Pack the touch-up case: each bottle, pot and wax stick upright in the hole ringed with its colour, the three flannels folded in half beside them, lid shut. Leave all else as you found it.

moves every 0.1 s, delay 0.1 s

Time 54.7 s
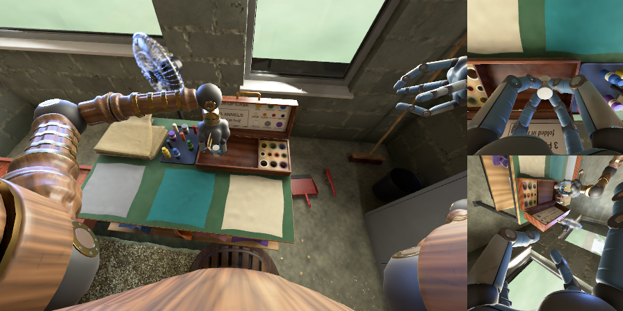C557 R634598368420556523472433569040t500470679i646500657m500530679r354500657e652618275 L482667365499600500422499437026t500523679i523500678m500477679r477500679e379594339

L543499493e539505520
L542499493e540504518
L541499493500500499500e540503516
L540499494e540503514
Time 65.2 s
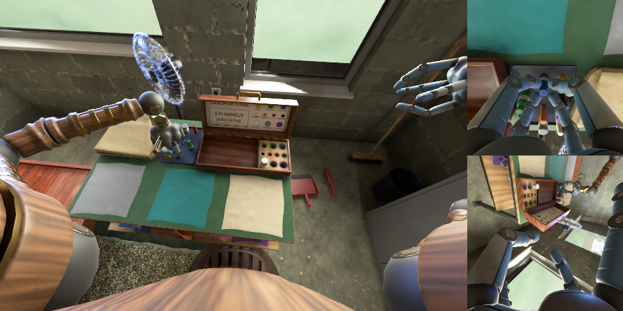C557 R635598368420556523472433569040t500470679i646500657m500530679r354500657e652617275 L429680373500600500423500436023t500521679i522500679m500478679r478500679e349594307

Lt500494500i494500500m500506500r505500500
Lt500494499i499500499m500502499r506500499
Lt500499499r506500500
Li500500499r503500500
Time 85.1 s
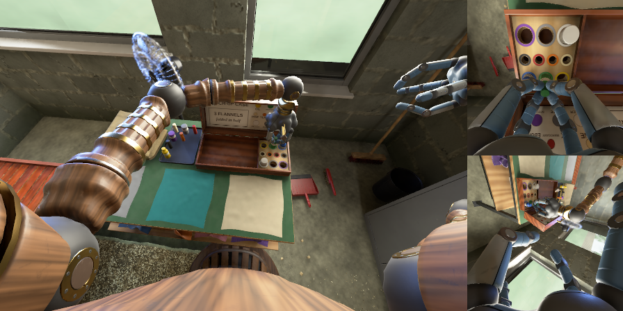C557 R634598367420556523472433569040t500470679i646500657m500530679r354500657e652618275 L550674384500600500423500436012t500516679i517500679m499484679r484500679e449593357

L499504499t499489495
L499504499t499489494
L499504499t499489494
L499505499t499490494
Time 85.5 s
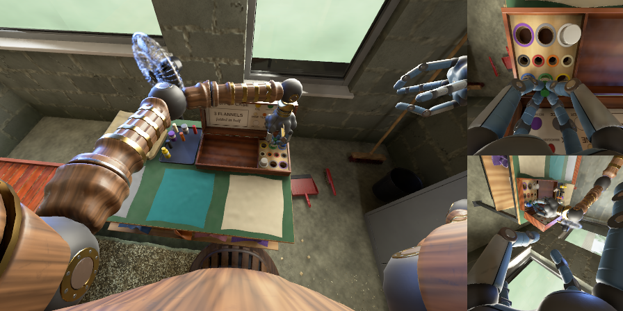C557 R634598367420556523472433569040t500470679i646500657m500530679r354500657e652618275 L550676384500600500423500436012t500516679i517500679m499484679r484500679e449594356

L499505499t499490494
L499504498t499490494
L499504498t499490494
L499504499t499489494e505501499
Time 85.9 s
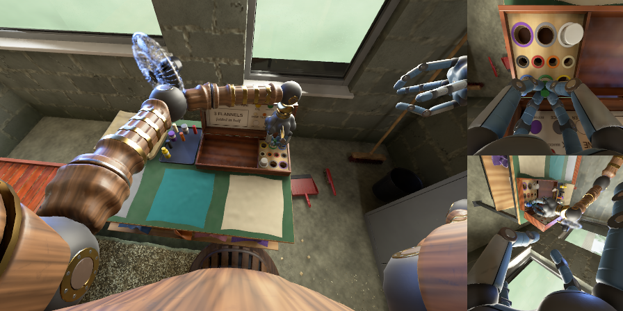C557 R634598367420556523472433569040t500470679i646500657m500530679r354500657e652618275 L550679383500600500423500436012t500516679i517500679m499484679r484500679e449596356

L499502499t499489495i489500495e505498500
L499499499t499489495e504502499
L499499499t499489495
Lt499490494m501517490
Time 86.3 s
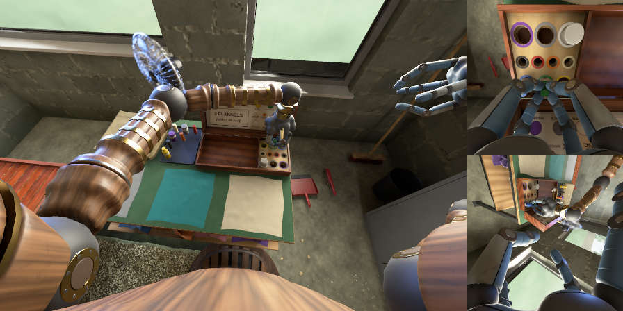C557 R634598367420556523472433569040t500470679i646500657m500530679r354500657e652618275 L550679384500600500423500436012t500516679i516500679m499484679r484500679e449596356

Lt499490494
Lt499490494
Lt499489494
Lt499493496i493500496m500511494r506500497
Lt500498499i498500499m500503498r501500499
Lt500501500i501500500m500499500r499500500
Lt500501500i501500500m500499500r498500500
Lt500502500i502500500m500498500r498500500
Lt500502500i503500500m500498500r497500500
Lt500505500i506500500m500495500r496500500
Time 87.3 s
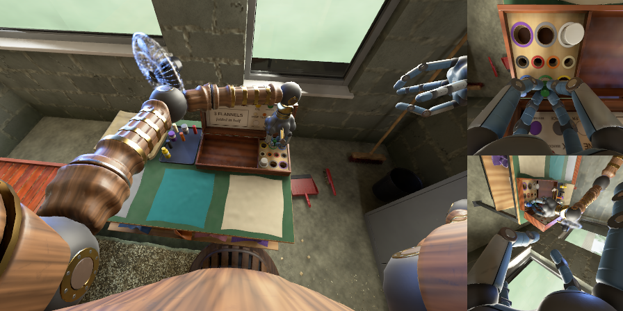C557 R634598367420556523472433569040t500470679i646500657m500530679r354500657e652618275 L550679384500600500423500436017t500518679i519500680m499482679r481500679e449596356

Li505500500r497500500
Li502500499
hold
Lm501500500
Lt500499499m501500499
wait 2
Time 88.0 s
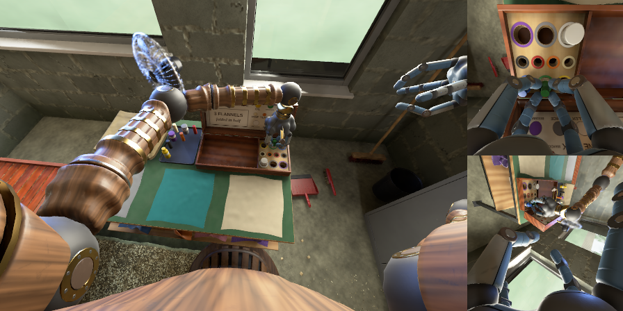C557 R634598367420556523472433569040t500470679i646500657m500530679r354500657e652618275 L550679384500600500423500436024t500522678i522500679m500478679r478500679e449596356

hold
L499493499
L499486499
L498483498
L496484496
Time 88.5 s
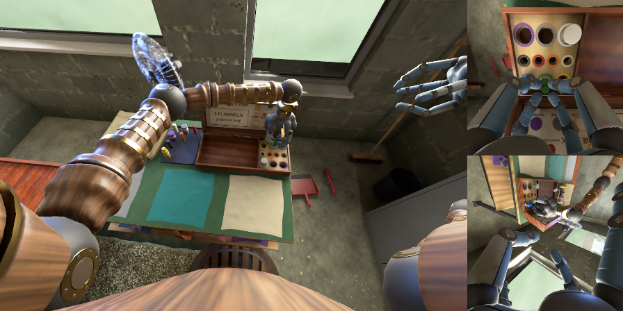C557 R634598367420556523472433569040t500470679i646500657m500530679r354500657e651618275 L550676383500600500423500436025t500522678i522500679m500478678r478500679e449595356

L489486491
L480487486
L473491486e476496502
L470495489t500501500r499500500
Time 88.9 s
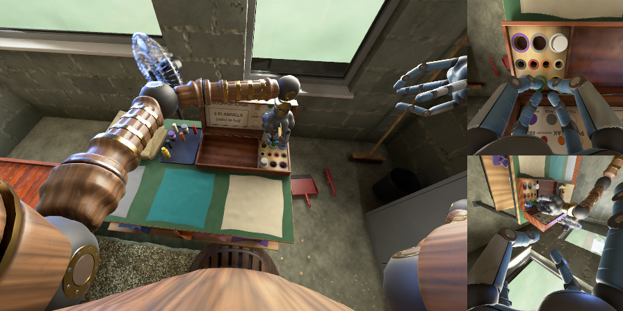C557 R634598367420556523472433569040t500470679i646500657m500530679r354500657e651618274 L544670379500600500423501436025t500522678i522500679m500478679r478500679e442594357

L468497492
L465498495
L462498497e468499497
L459498497t500501500i501500500m500499500r499500500
